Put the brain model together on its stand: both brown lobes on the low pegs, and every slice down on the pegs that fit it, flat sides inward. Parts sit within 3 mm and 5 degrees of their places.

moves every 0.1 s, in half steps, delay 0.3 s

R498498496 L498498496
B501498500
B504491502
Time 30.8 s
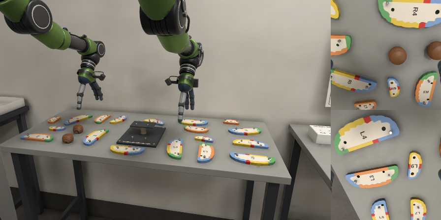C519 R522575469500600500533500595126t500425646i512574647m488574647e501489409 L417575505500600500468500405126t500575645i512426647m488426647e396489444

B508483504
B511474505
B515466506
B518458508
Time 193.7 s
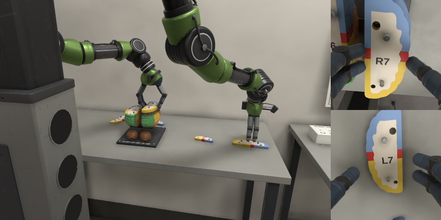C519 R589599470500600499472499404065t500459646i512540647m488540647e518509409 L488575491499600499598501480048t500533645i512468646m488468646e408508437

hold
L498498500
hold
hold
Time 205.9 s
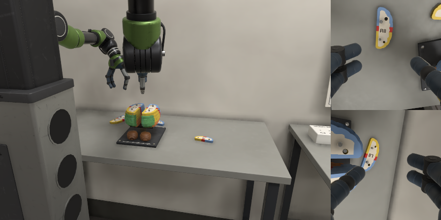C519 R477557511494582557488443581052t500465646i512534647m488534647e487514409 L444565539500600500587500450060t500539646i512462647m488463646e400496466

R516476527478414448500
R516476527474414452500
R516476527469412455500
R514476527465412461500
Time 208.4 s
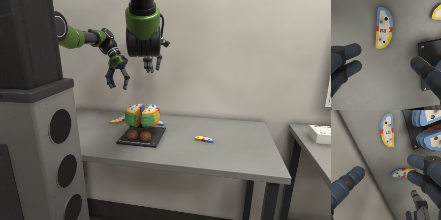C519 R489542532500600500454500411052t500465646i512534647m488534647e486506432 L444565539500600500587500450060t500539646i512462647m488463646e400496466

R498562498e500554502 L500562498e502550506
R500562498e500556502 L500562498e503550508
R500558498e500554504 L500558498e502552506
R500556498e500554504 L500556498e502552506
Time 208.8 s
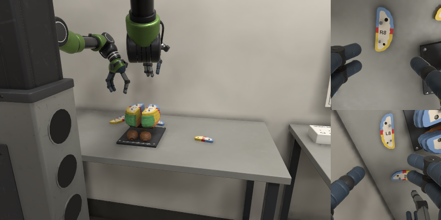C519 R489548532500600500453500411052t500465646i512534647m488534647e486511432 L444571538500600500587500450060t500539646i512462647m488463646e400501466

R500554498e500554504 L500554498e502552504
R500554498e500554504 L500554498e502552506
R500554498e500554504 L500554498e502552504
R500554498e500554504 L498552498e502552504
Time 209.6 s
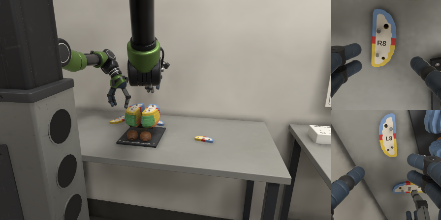C519 R489567532500600500453500411052t500465646i512534647m488534647e486529432 L444590539500600500587500450060t500539646i512462647m488463646e400519467

hold
hold
hold
hold
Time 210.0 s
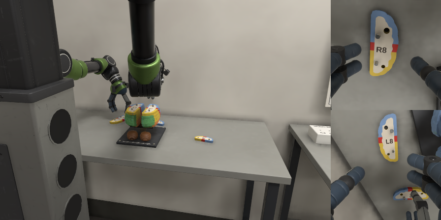C519 R489574532500600500453500411052t500465646i512534647m488534647e486537432 L444597539500600500587500450060t500539646i512462647m488463646e400528466

R496518494498500500500 L494504494
R493544491 L491510491502500502500
R491590491 L489510491
R492626493498500500500
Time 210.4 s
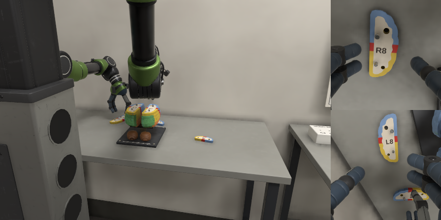C519 R489575532500600500453500411052t500465646i512534647m488534647e486538432 L444597539500600500587500450060t500539646i512462647m488463646e400529466

R496626494
R498600494
R498558496
hold
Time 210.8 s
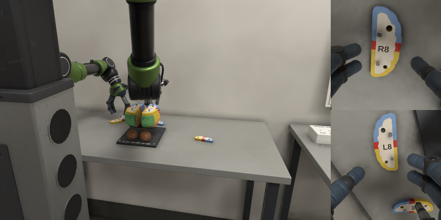C519 R488589532500600499453499412052t500465646i512534647m488534647e486539431 L443599538499600501587501450060t500539646i512462647m488463646e399530465

R500508498
R500502498
R500500498
hold
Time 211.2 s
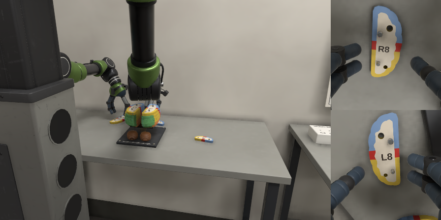C519 R487599531500600498453498411052t500465646i512534647m488534647e486539430 L443599538499600501587501450060t500539646i512462647m488463646e399530465

R500506498
R502518498
R504526496
R504530496
R502528496
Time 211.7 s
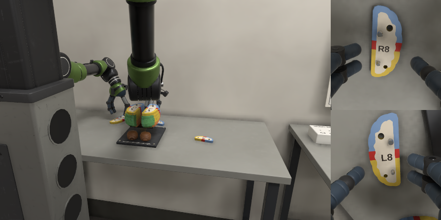C519 R487599531500600499453499411052t500465646i512534647m488534647e486539430 L443599538499600501587501450060t500539646i512462647m488463646e399530465

R500524498
R500518498
R500516498
R500512498t500505500i500495500m500495500
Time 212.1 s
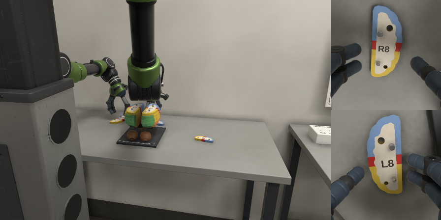C519 R488604531500600499453499412052t500465646i512534647m488534647e486539430 L443599538499600501587501450060t500539646i512462647m488463646e399530465

R500510498
Rt500505500i500495500m500495500
Rt500505500i500495500m500495500
Rt500506500i500495500m500495500
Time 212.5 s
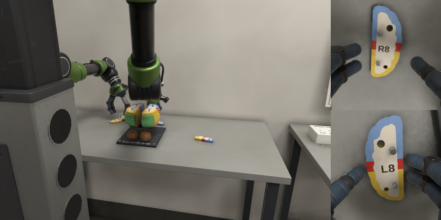C519 R488607531500600499453499411050t500466646i512533647m488533647e486539430 L443599538499600501587501450060t500539646i512462647m488463646e399530465

Rt500503499i500498499m500499499
Rt500508498i500495499m500495499
R498500496t500513497i500491498m500491498
R498490496t500514496i500490497m500490497
R498470496t500514496i500489497m500489497
R500432498500502500500 L500498498
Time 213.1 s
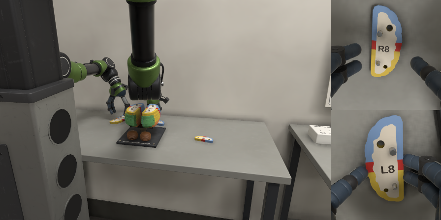C519 R488607531500600499453499412042t500470646i512528647m488528647e486539431 L443599538499600501587501450060t500539646i512462647m488463646e399530465

R498386496500508500500
R496348494502518500500
R495326488506532500500
R491330481512550503500
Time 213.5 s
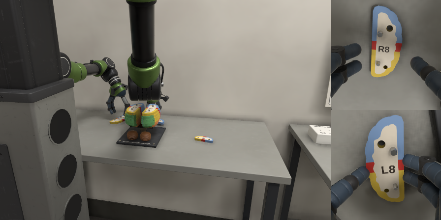C519 R488604531500600499453499412040t500471645i512528646m488528646e486539430 L443599538499600501587501450060t500539646i512462647m488463646e399530465

R488348475520570506500
R486384469527586510500
R485422467533594515500
R487456467539596519500
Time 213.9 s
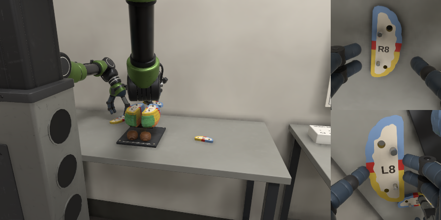C519 R487579530499600502441501419040t500471645i512528646m488528646e485539430 L443599538499600501587501450060t500539646i512462647m488463646e399530465

R487476467542594523500
R489486467544590530500
R489490467545586536500
R488492469545584542500
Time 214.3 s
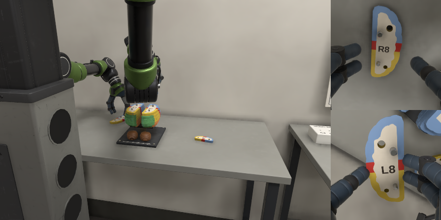C519 R485564526497598520410506457040t500471645i512528646m488528646e483541427 L443599538499600501587501450060t500539646i512462647m488463646e399530465

R489494467544582548500
R487494467542580553500
R487496467537578561500
R486496469531576567500
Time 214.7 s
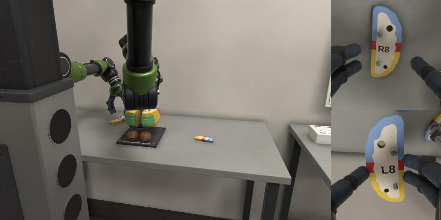C519 R483562521496589546400493504040t500471645i512528646m488528646e483544418 L443599538499600501587501450060t500539646i512462647m488463646e399530465

R486498469527572570500
R486498469520570574500
R487500467514568577500
R487498467508568579500
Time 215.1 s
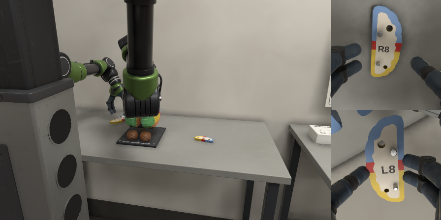C519 R480561517494575566418459540040t500471645i512528646m488528646e485546409 L443599538499600501587501450060t500539646i512462647m488463646e399530465

R487500467502568580500
R486500469496566580500
R484502469492566582500
R484502469488566581500
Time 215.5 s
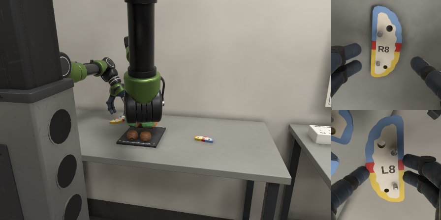C519 R478561513493565576462428558040t500471645i512528646m488528646e487547403 L443599538499600501587501450060t500539646i512462647m488463646e399530465

R484502469482566579500
R484502471474566576500
R484504471468568574500
R484504473462570569500
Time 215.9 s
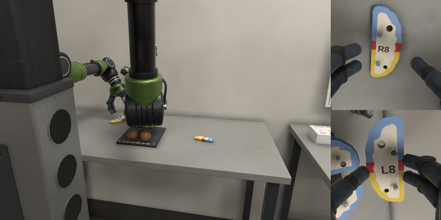C519 R476561508493564577519425564040t500471645i512528646m488528646e488548398 L443599538499600501587501450060t500539646i512462647m488463646e399530465

R484506473459572563500
R486506473453572557500
R484506475448574550500
R486508477443576542500
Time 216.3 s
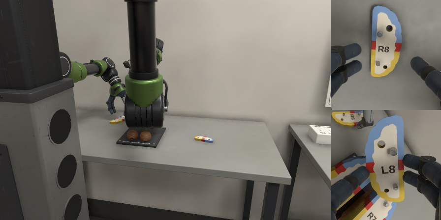C519 R473562504493572569568453556040t500471645i512528646m488528646e489548396 L443599538499600501587501450060t500539646i512462647m488463646e399529465

R486508479435576531500
R485512481432574521500
R485520481429574512500
R487530485435564505500
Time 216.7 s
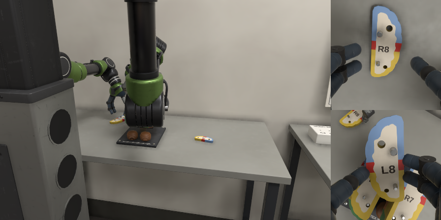C519 R471564499494587549595489530040t500471645i512528646m488528646e489548398 L443599538499600501587501450060t500539646i512462647m488463646e399529465

R491540489448546498500
R493538491466526497500
R496526494482512497500
hold
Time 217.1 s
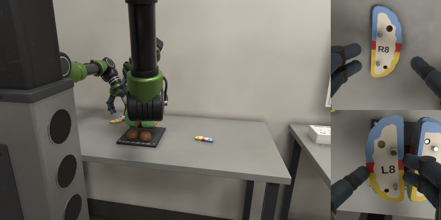C519 R469567496499599515600503491040t500471645i512528646m488528646e489547406 L443599538499600501587501450060t500539646i512462647m488463646e399530465

R500502498498502500500
hold
hold
hold
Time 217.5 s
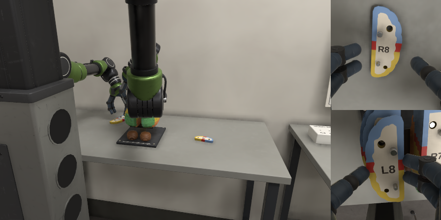C519 R469572495501600500598499479040t500471645i512528646m488528646e488546410 L443599538499600501587501450060t500539646i512462647m488463646e399530465

R500500500
R500502500
R500506500502498500500
R500508500
R500512498
R500512498
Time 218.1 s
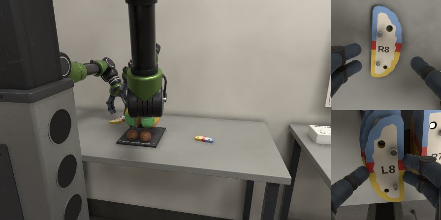C519 R469573495501600500598499479040t500471645i512528646m488528646e488546410 L443599538499600501587501450060t500539646i512462647m488463646e399530465

R500512498
R500512498
hold
hold
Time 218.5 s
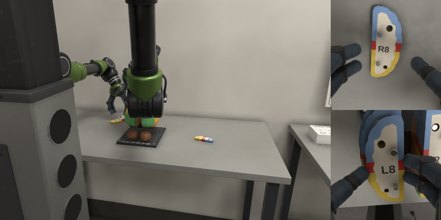C519 R469574495501600501598499480040t500471645i512528646m488528646e488546409 L443599538499600501587501450060t500539646i512462647m488463646e399530465

hold
Rt500506499i500494499m500494499 L498514498
Rt500501500i500500501m500500501 L498528498
R500500498t500499500i500502500m500502500 L498540498
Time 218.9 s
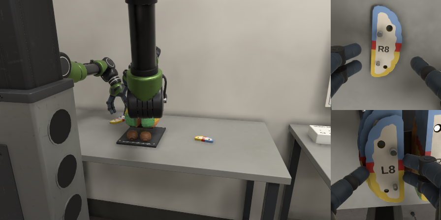C519 R469576495501600501598499480040t500471645i512528646m488528646e488546409 L443599538499600501587501450060t500539646i512462647m488463646e399530465

R500496498t500498500i500503500m500503500 L500540498t500496500i500504500m500504500
R500480498t500497500i500504500m500504500 L500534498t500495500i500505500m500505500
R506460496500504500500t500497500i500503500 L500524498t500495500i500505500m500505500
R531438492500522500500i500503500 Lt500495500i500505500m500505500
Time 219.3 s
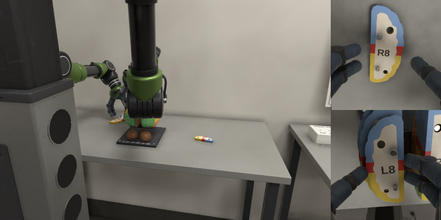C519 R469576495501600501598499480043t500469645i512529647m488529647e488546409 L442603538499600500587501450060t500539646i512462647m488463646e400529466

R561428485500542500500t500498500m500502500 Lt500494500i500505500m500505500
R596442479500566500500 Li500505500m500505500
R620464473500582500500t500501500i500499500m500499500 Lt500494500i500505500m500505500
R633488470498592500500t500505499i500496499m500496499 Lt500494500i500505500m500505500
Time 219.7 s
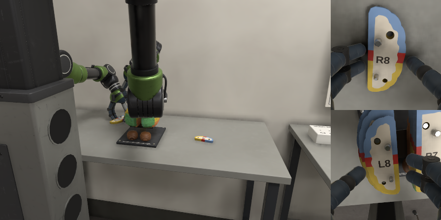C519 R471569495501600501597499474050t500466645i512533647m488533647e488546410 L443607538499600501587501450048t500534646i512468647m488468646e400528467

R639504469498596498500t500502500i500498500m500498500 L498496498t500496499i500502500m500502500
R639524469498596498500t500504500i500496500m500496500 L498480498t500492498i500505499m500505499
R639542471500596498500t500499500i500501500m500501500 L500456494t500487496i500509498m500509498
R637566471500594498500t500499500i500501500m500501500 L513412485500498500500t500486496i500511497m500510497
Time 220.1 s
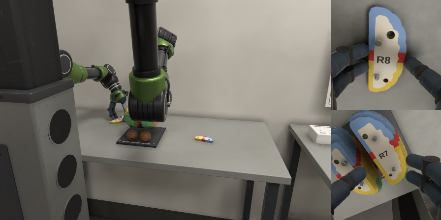C519 R490564491500600500576500436046t500468645i512531646m488531646e491547405 L443607538499600501587501450042t500531646i512472647m488472647e400528467

R633586470500590498500 L527374468500494500500t500486496i500512497m500512497
R631598470500588498500 L542350453500490500500
R629606470500588498500 L553344440500488500500
R627608472500588498500 L562344431498488500500
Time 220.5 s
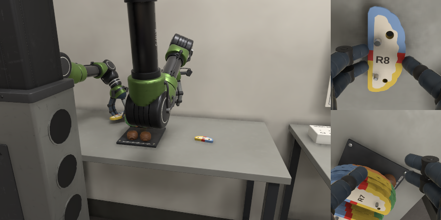C519 R512571487500600499534499406046t500468645i512531646m488531646e491548397 L444599537499600501587501451040t500529645i512472647m488472647e400530465

R620608473500584496500 L570354421498486500500
R596592479500564496500 L586386406498482502500
R565572485500544496500 L601424390498478502500
R533544491 L614462375498476500500
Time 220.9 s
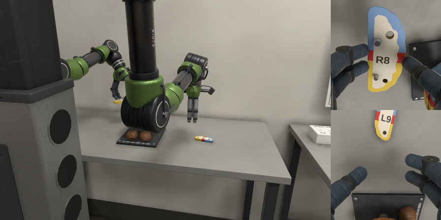C519 R532587483498600499485498401046t500468645i512532646m488531646e490548392 L452575528499600501590501456040t500529645i512472647m488472647e401534458

L621488369500474498500
L618514371500474498500
L610534380500476498500
L579548410
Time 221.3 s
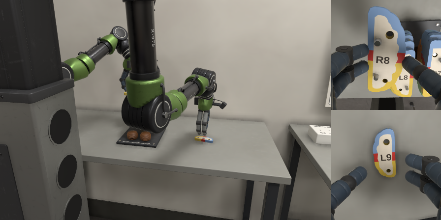C519 R543598480499600499462498408046t500468645i512532646m488531646e490548392 L468563511498600501594502467040t500529645i512472647m488472647e406536451

L546552445500490498500
L518540475
R498498500 L505522490
hold
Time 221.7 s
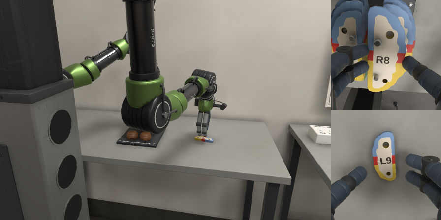C519 R543599480499600499461499408046t500468645i512532646m488531646e490548392 L484567495498600500598502478040t500529645i512472647m488472647e409539441

hold
hold
hold
hold
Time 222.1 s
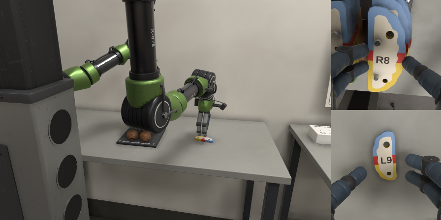C519 R543599480500600499461499408046t500468645i512532646m488531646e490548392 L486572492499600500598501480040t500529645i512472647m488472647e409540438

L498498498500502500500
L500502498502502502500
L500506498
L498508498
L498510500
L498512500
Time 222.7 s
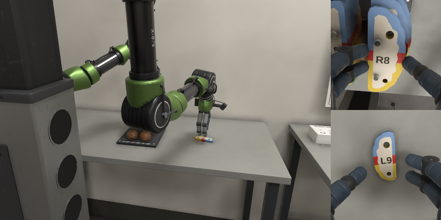C519 R543599480499600499461499408046t500468645i512532646m488531646e490548392 L487573492498600501598502479040t500529645i512472647m488472647e409540438

L498512500
L498510498
hold
hold
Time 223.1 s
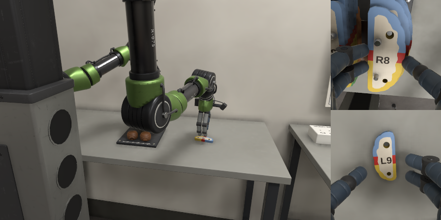C519 R543599480499600499461499408046t500468645i512532646m488531646e490548392 L487574492498600501598502479040t500529645i512472647m488472647e409540438

hold
R498514498 Lt500494499i500506499m500506499
R498528500 Lt500499500i500501500m500501500
R498540498 L498498498t500501500i500498500m500498500
R498540500t500503500i500496500m500496500 L498494498t500502500i500497500m500497500
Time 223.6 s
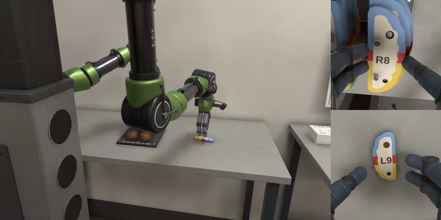C519 R543599480500600499461499408046t500468645i512532646m488531646e490548392 L487575492498600501598502479040t500529645i512472647m488472647e409540438

R498534498t500504500i500495500m500495500 L498480498t500503500i500496500m500496500
R498524500 L492462499t500505500i500496500m500496500
Rt500504500i500495500m500495500 L464440501t500504500
Rt500504500i500495500m500495500 L428428502t500502500
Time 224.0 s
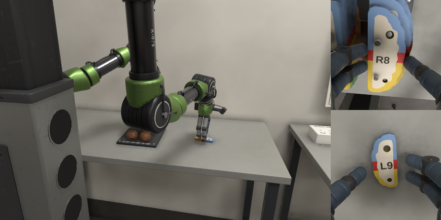C519 R543604480499600499461499408045t500469645i512531646m488531646e490548392 L487575492498600501598502479044t500531645i512470647m488470647e409540438

Ri500495500 L387440505498500498500
Rt500504500i500495500m500495500 L359460507i500501500m500501500
Rt500499500i500495500m500495500 L341482508t500496499i500504499m500504499
R498496496t500500501i500499500m500499500 L337496507t500498500i500502500m500502500
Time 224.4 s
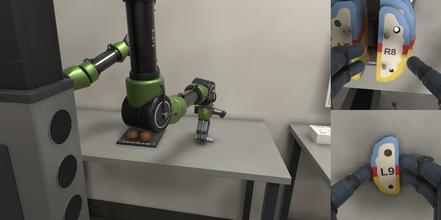C519 R543607481499600499461499408034t500473645i512525646m488525646e490548392 L483568492498600501598502479052t500535645i512466647m488466647e408541438

R496478498t500505499i500497499m500497499 L345526506498500500500t500495499i500504499m500504499
R490456499500494500500t500511497i500494498m500494498 L361560505t500500501i500501500m500500501
R459420507500474500500t500514495i500491497m500492497 L383598503i500499500
R423390514500448500500t500512496m500491497 L406624501i500499500m500499500
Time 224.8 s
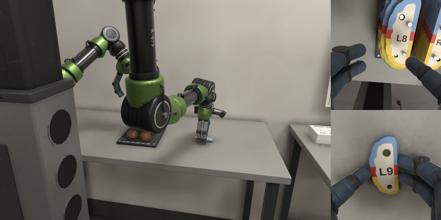C519 R543607480500600499461499408032t500473645i512522647m488522647e490548392 L460563493500600501598500479047t500533645i512468647m488468646e396544434

R390374521500426500500t500512497i500489497m500490497 L420640500
R372370524500410500500 L428642500
R362372525500404502500 L442618499
R357376527500400502500 L458586501
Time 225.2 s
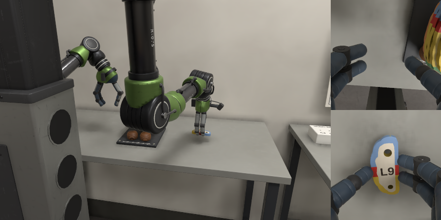C519 R538597481500600499472499404029t500476644i512522647m488522646e489548391 L440575494500600500598500479047t500533646i512469646m488469647e387547424

R353390529498398502500 L476548500
R349410528498394502500 L488524499
R345440528500392502500
R341468528500390502500
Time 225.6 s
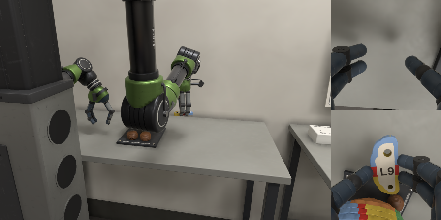C519 R518577486501600499521499402029t500476645i512522647m488522646e490548393 L430595495500600500598500479047t500533646i512469646m488469646e383548418

R339490530500390502500
R345502528500394502500
R376516522500414504500 L500498498
R413526515500440504500
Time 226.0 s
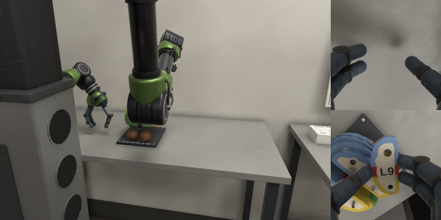C519 R494566491502600499571498430029t500476645i512522647m488522646e491547402 L429599495500600500598500479047t500533646i512469646m488469646e382548417

R451524508500466504500
R478516502500484502500
hold
hold
